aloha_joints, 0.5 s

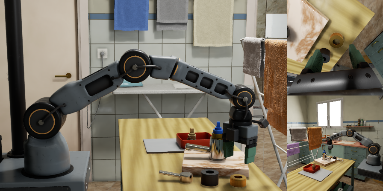R joints 2 53 60 0 68 -39, 655 -24 93, 0 1 -100, 59 -80 -1, 69. Torso joints 505. Base. Camera 272 -1264 493, 7 98 -16, 100 -7 0
[0.042, 0.929, 1.039, 0.006, 1.179, -0.681, 0.73, 0.505, 0.000, 0.000, 0.000]

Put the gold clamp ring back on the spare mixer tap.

[0.049, 0.982, 1.069, 0.007, 1.086, -0.933, 0.73, 0.505, 0.000, 0.000, 0.000]
